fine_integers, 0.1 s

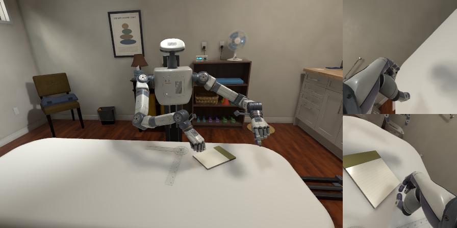R 580 94 74, 0 -1 -100, 71 70 -1, 0, tips 18 36 106, 19 55 108, 6 43 75, -10 40 66, -21 39 59. L 650 400 151, 44 0 -90, -85 32 -42, 51, tips 15 -2 124, 15 -92 125, 6 -43 74, -10 -41 66, -21 -39 59. Base. Camera 1426 -85 649, -93 4 -37, 6 100 -4
57996,9371,7430,12105,28985,-104,0,1750,3571,10618,1911,5487,10779,635,4334,7461,-999,4033,6608,-2094,3869,5918,64970,40048,15099,-16063,22277,-3699,5051,1494,-201,12434,1534,-9159,12545,600,-4346,7405,-955,-4053,6598,-2095,-3948,5907,0,0,0

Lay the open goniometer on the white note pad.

57995,9323,7431,12105,28985,-103,0,1752,3449,10625,1906,5238,10730,581,4342,7460,-1006,4057,6608,-2137,3865,5895,64959,40065,15094,-16063,22278,-3699,5086,1496,-198,12430,1538,-9151,12546,601,-4348,7407,-958,-4056,6615,-2071,-3949,5907,0,1,0
